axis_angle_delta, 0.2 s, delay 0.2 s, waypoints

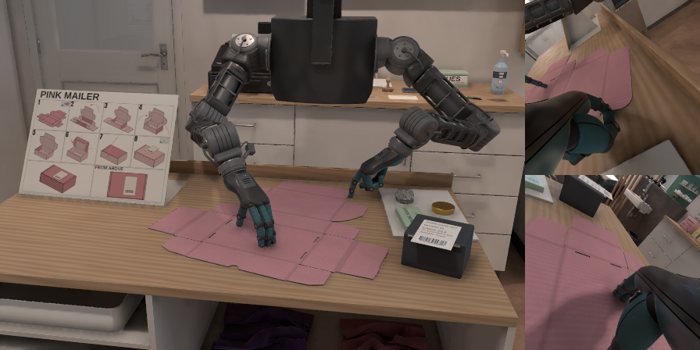R 698 -113 16, 2 1 -100, 69 72 2, 96, tips 15 -12 123, 21 106 124, 5 105 125, -13 107 122. L 429 170 12, -1 6 -100, -14 99 6, 0, tips 32 -78 95, 29 -109 122, 5 -40 64, -10 -37 59. Base. Camera 1773 64 547, -93 -14 -34, -15 99 0

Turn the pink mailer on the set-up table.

right position: -0.1 0.0 -0.1; rotation: -0.65 0.76 0.01 0.2; thumb: 0.0 0.1 0.0; middle: -0.1 0.1 0.1
left position: -3.0 -4.5 -0.2; rotation: 0.00 -0.03 1.00 3.7; thumb: 0.0 -0.1 0.0; index: 0.1 0.0 -0.1; middle: 0.0 0.0 0.0; ring: 0.0 0.0 0.1
